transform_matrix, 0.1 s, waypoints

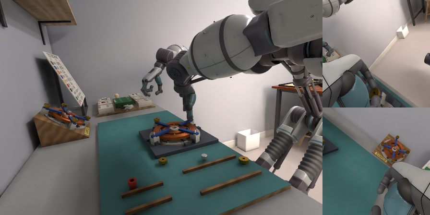R 641 -386 121, 0 1 -100, 99 16 0, 17, tips 24 32 133, 26 85 135, 9 55 92. L 584 -39 68, 1 0 -100, 43 90 0, 9, tips 24 -37 133, 26 -77 135, 9 -56 78. Base. Camera 923 626 313, -30 -92 -25, -94 33 -9
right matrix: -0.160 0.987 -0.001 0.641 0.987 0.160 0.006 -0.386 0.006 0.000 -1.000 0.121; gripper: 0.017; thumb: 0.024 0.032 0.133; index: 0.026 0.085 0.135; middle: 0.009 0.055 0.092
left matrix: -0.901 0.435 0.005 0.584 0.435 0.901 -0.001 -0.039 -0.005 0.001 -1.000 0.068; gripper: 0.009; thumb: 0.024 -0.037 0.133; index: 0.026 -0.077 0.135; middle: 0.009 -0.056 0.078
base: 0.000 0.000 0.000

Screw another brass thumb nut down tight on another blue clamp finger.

right matrix: -0.155 0.988 0.000 0.641 0.988 0.155 0.006 -0.386 0.006 0.001 -1.000 0.122; gripper: 0.018; thumb: 0.023 0.031 0.133; index: 0.025 0.084 0.135
left matrix: -0.748 0.664 -0.002 0.582 0.664 0.748 0.005 -0.040 0.004 0.002 -1.000 0.067; gripper: 0.000; thumb: 0.026 -0.051 0.127; index: 0.028 -0.066 0.129
